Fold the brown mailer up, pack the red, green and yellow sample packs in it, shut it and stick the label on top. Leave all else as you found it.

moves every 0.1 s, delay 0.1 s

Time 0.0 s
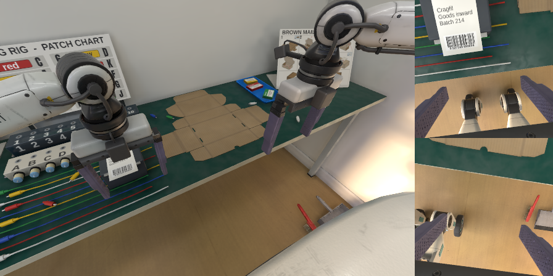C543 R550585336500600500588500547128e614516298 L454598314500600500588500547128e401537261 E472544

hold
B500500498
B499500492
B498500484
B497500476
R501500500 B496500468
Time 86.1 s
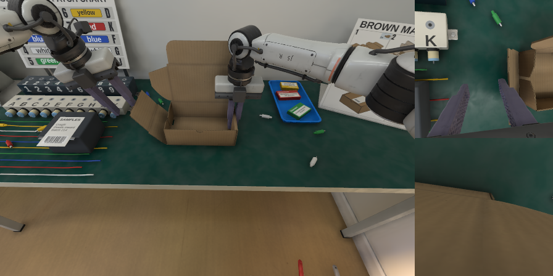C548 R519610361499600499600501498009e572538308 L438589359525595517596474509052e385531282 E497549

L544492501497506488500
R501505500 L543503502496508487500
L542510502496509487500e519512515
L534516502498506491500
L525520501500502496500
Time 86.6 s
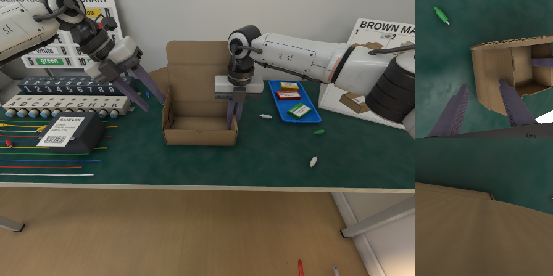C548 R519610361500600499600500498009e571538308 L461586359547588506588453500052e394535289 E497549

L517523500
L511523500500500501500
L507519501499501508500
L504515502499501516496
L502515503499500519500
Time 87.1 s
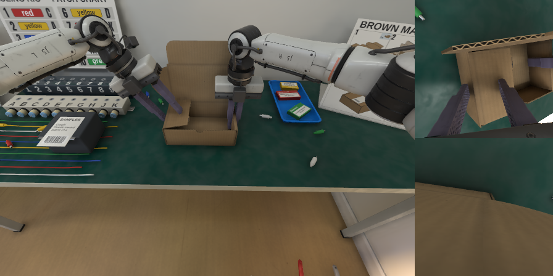C548 R519610361500600499600500498009e572538308 L471596359547588504589454498052e400539293 E497549

L500518504498500519491
L499521505498501518500
L501523505498501518495
L499522505498500517500
L499520504498500513491
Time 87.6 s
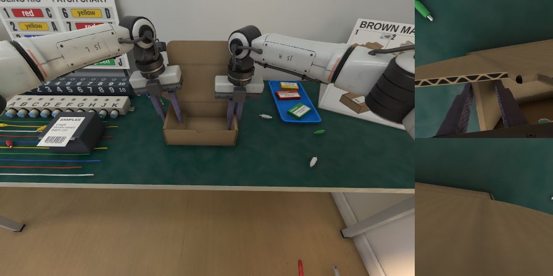C548 R519610361500600499600500498009e571538308 L470604361512599500599488498039e418534300 E497549

L497513502499500507500
L499507501500500501490
L497504501
L497503501500500500490
L495503501500500501490
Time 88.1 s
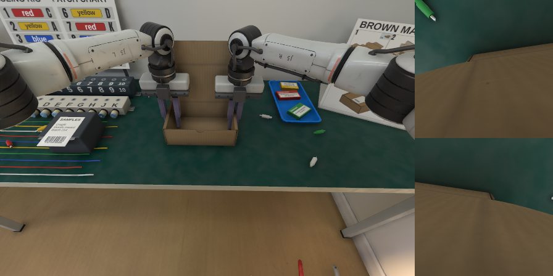C548 R519610361500600499600500498009e571538308 L469609362501600498600499498026e425535302 E497549

L495503501500500501490
L495503501500500501490
L496502501500500502491
L497502501500500502492
L499501501500500501494
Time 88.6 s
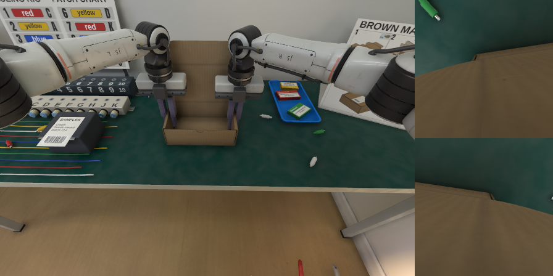C548 R519610361500600499600500498009e571538308 L467608362501600498600499498011e424535301 E497549

hold
hold
R500502500499500500511 L500503500
R500499500499499500500 L500504500
R500498500
R500494499500500500500
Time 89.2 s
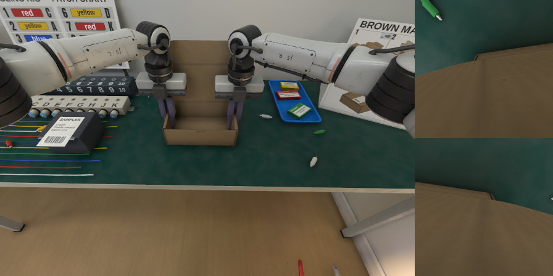C548 R519610361500600498600500498018e571538308 L466608361500600498600500498009e424535301 E497549

R500481496503500500500
R500466493506500501500
R499458494506500504500
R494459494506499507480
R480470491512497511500
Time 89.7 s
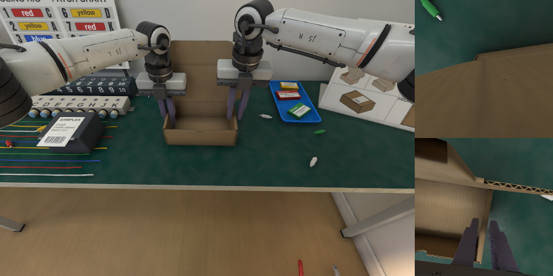C548 R519594358496600507600504499020e578532306 L466608361500600498600500498009e424535301 E497549

R464480485519495516500
R454486481524493519500
R449489480526493520500
R445494484526491519500
R442500490526490518500
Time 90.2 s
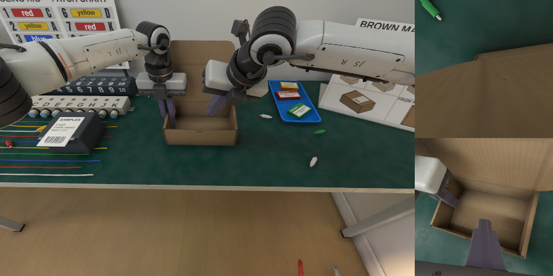C548 R496584349464582544593532517000e593532301 L466608362500600498600500498009e424535301 E497549

R440506497525489515500
R442510502522490512500
R456514504514493508500 L499506500
R472515504507496504500 L499508500
R487517504503499501500 L499511500
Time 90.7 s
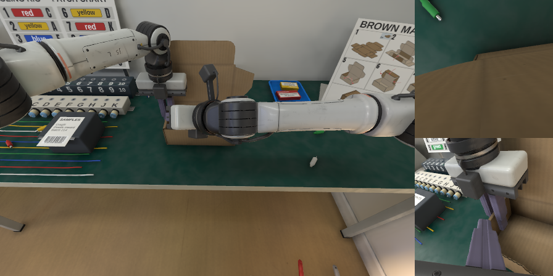C548 R469588348440552561580540545000e585548303 L467608362500600499600500498009e424535301 E497549

R497519503 L499513500
R500518502 L499516500
R501521502 L500518500
R501524503 L500519500
R501526503 L500519500
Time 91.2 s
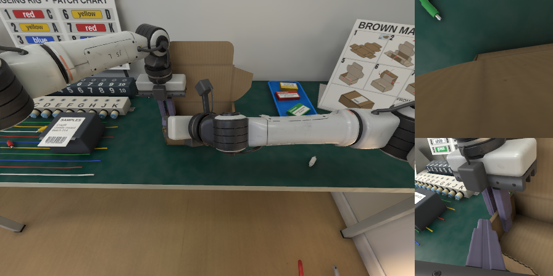C548 R466592349438548563579540547000e582555304 L466609362501600499600499498009e423536302 E497549

R500526503
L500519500
hold
hold
R501515503 L500511500
R502504502 L500504500499500501511
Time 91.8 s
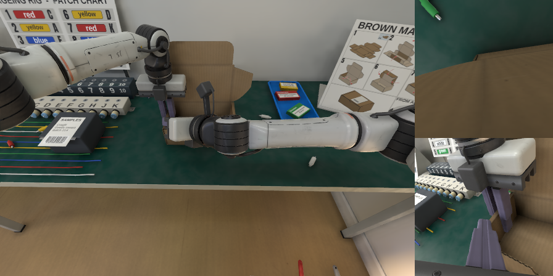C548 R466592350437546563578540548000e583557304 L466609363501600499600499498009e423536303 E497549

R508493500495501496500 L500502500
R517484499495502497500e511472501
R532481500489504494500e519461498 L499501500
R545485502481507490500 L499498500500500500500
R553486503476509489500 L500482496503500500500
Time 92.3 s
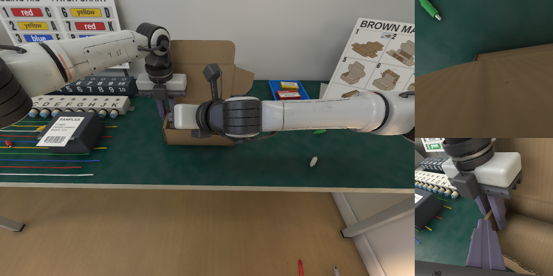C548 R474587348443557559582540541000e588545303 L466609361500600498600500498020e424535301 E497549

R557489504475511489540 L499466492506500499500
R558495508481514491540 L498458493505498496500
R559502514489516492540 L496459496501495494480
R561507519494518493540 L492470496497486492500
R561508520496519493540 L487483494494477490500
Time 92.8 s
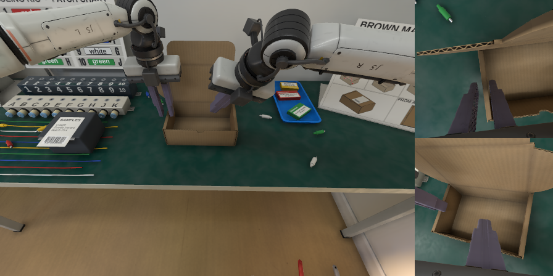C548 R505583352467583545594534506000e598531297 L466592359505600505600495501020e414527298 E497549

R561510520496519493540 L483491494492472488500e477499491
R560511520495520493540 L483494494492469488500
R560511520495520493540 L483494494492468488500
R559511520495520494534e503496497 L483494493491469488500
R558512521494520494500 L482494494491469488500
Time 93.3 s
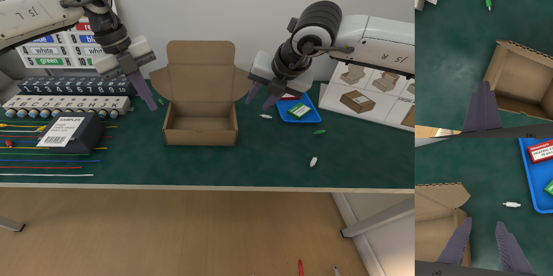C548 R538588363494590544593521469051e605530292 L457586355525597500582479553000e400526292 E497549

R558512522494520494500 L482494495492468489500
R556514522493520495500 L482493496492468489500
R555515523493520496500 L482493496492469488500
R553515523492520496500 L482493496492469488500
R549514521493519497500 L483494496492471489500e476502475
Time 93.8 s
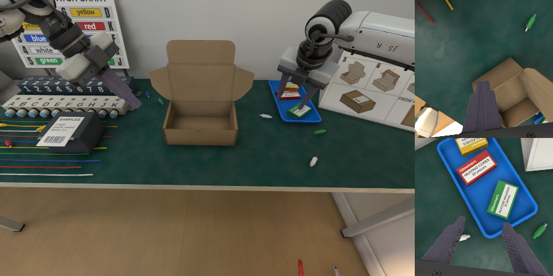C548 R570595375517594530575507434066e602531294 L447582353544589507531477592000e385529281 E497549

R530509513496512498500 L489496498495482493500
R510503505
hold
R499500501
hold
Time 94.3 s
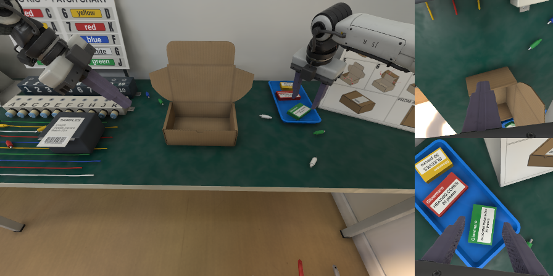C548 R584599381524595519562500422066e596533299 L442580352551585514502482598000e378530274 E497549

hold
hold
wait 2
R501513501
R502526502
R502526502
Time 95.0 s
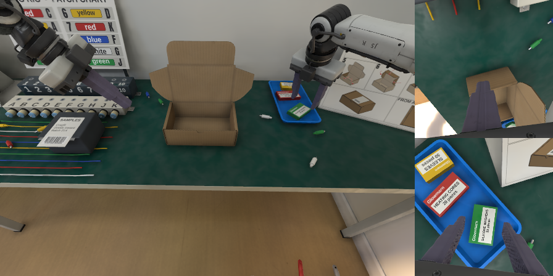C548 R584601381524595519562500422066e596534299 L443580352551585514503482598000e378530274 E497549

R500518501
R499511500
R500507500
hold
hold
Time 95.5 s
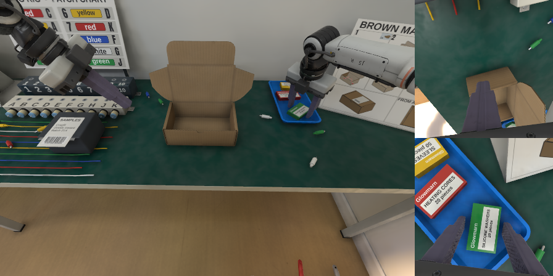C548 R584610382524595519562500422066e595538299 L443580352550585514503482598000e378530274 E497549

R500500500500500500478
hold
hold
hold
hold
hold
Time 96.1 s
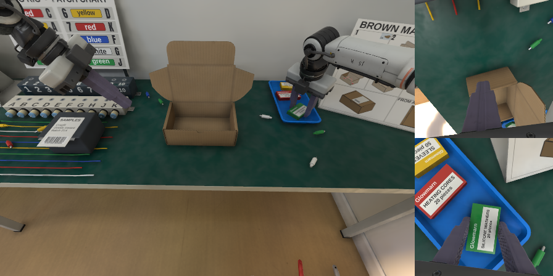C548 R584611382524595519562500422049e595538299 L442580352550585514503482598000e378530274 E497549

hold
R500500500500500500495
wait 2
R498483498500499500500
R492467495499498501500
R477467485497494503500
R462476475495489505500
R453482470495486505500
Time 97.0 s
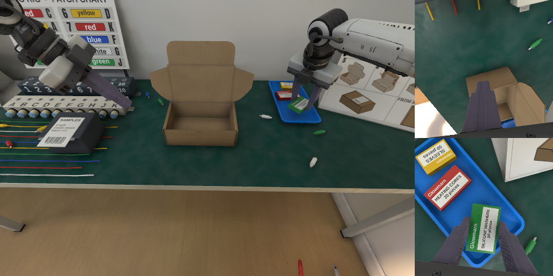C548 R579600379521596519566500425049e597533298 L442580352551585514503482598000e378530274 E497549

R449483468495485505500
R446484470495484504500
R443485473495483503500
R441487477496483501500
R440488483499483500500
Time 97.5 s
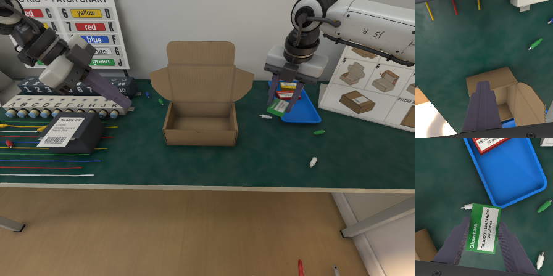C548 R551591363509598515585500447049e596529298 L442580352551585514503482598000e378530274 E497549

R439492491501483500500
R438496497502482500500
R437500503504482499500e459495512
R437503508507483499500
R438506512509484500500
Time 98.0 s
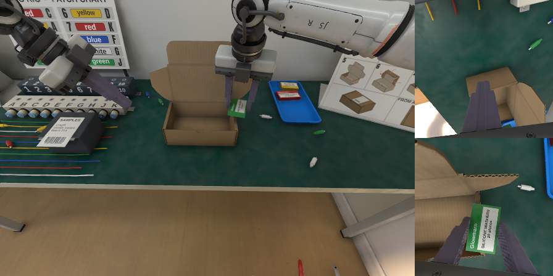C548 R517587358505598519597499478049e577526305 L442580352550585514503482598000e378530274 E497549

R443509512509485500500
R465507508506490500500
R488502504
hold
hold
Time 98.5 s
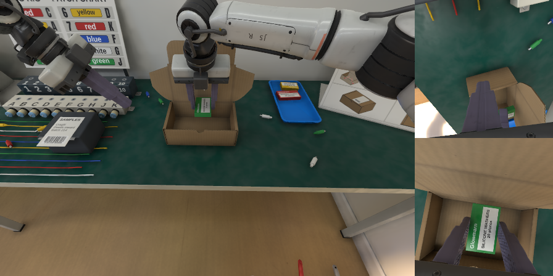C548 R494590363501595531600500499049e561527308 L443580352550585514503482598000e378530274 E497549

hold
hold
R501516500
R501532500
R501539500
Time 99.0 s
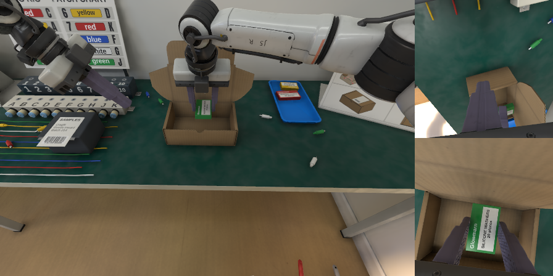C548 R495595363500595531600500498049e561528308 L443580352551585514503482598000e378530274 E497549

R501536500
R501527500
R500518500
R500510500
R500506500500500500514
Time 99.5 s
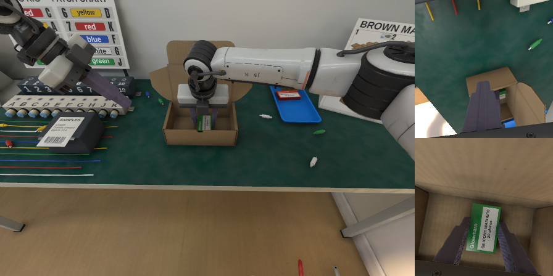C548 R495610363500595530600500498049e561537309 L442580352550585514503482598000e378530274 E497549

hold
R500501500
hold
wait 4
R500499500
hold
